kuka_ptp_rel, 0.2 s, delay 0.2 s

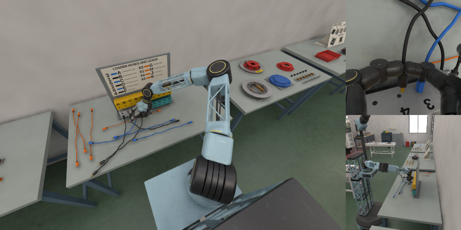R joints 42 77 66 103 -68 46 -41, 722 137 53, 3 37 -93, -1 93 37, 0, tips 0 -12 159, 30 95 176, 0 10 161, -30 94 177. Torso joints 619. Base. Camera 9 173 914, 57 -26 -78, -41 -91 0

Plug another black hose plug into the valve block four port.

PTP_REL {A1 0.08, A2 0.07, A3 0.06, A4 -0.16, A5 0.12, A6 0.14, A7 -0.24}
SET_thumb({thumb_x 0.0, thumb_y -4.4, thumb_z 3.8})
SET_index({index_x 0.0, index_y -3.0, index_z 1.0})
SET_middle({middle_x 0.0, middle_y 6.4, middle_z 7.4})
SET_ring({ring_x 0.0, ring_y -2.0, ring_z 1.0})
